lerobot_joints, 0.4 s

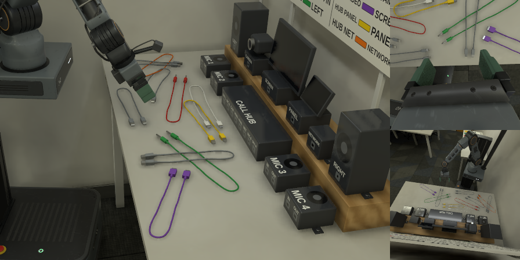R joints 44 27 106 44 40 -95, 471 -276 219, 48 17 -86, 32 -95 0, 94. Torso joints 541. Base. Camera 566 -1617 889, 4 86 -51, 100 -2 4
{"j1.pos": 43.7, "j2.pos": 27.2, "j3.pos": 106.3, "j4.pos": 43.7, "j5.pos": 40.4, "j6.pos": -95.0, "grip.pos": 100, "t1.pos": 540.8, "forward.pos": 0.0, "left.pos": 0.0, "turn_left.pos": 0.0}

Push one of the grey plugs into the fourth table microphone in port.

{"j1.pos": 41.9, "j2.pos": 40.7, "j3.pos": 98.7, "j4.pos": 65.1, "j5.pos": 42.8, "j6.pos": -118.8, "grip.pos": 100, "t1.pos": 540.8, "forward.pos": 0.0, "left.pos": 0.0, "turn_left.pos": 0.0}
